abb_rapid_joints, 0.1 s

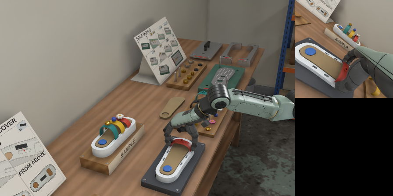R joints -52 13 98 -23 -80 37, 481 409 64, 1 1 -100, 97 23 1, 77, tips 19 9 148, 30 105 150, 8 105 149, -14 51 68. Torso joints 697. Base. Camera -125 1301 879, 57 -66 -49, -77 -64 -4
MoveAbsJ [-51.8,12.8,98.1,-22.5,-80.4,36.5], vmax, fine, tool0;
g_MoveTo 76.8;
Set_thumb [19.4,9.0,148.4];
Set_index [30.3,104.8,149.7];
Set_middle [7.7,104.9,149.2];
Set_ring [-13.7,50.6,67.7];
Set_torso [697.4];
Set_base [0.0,0.0,0.0];

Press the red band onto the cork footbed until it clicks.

MoveAbsJ [-51.6,12.7,96.6,-22.4,-79.4,36.8], vmax, fine, tool0;
g_MoveTo 62.0;
Set_thumb [20.6,25.8,147.7];
Set_index [30.6,96.7,149.9];
Set_middle [7.7,96.9,148.6];
Set_ring [-13.7,51.6,67.7];
Set_base [-0.1,0.0,0.0];
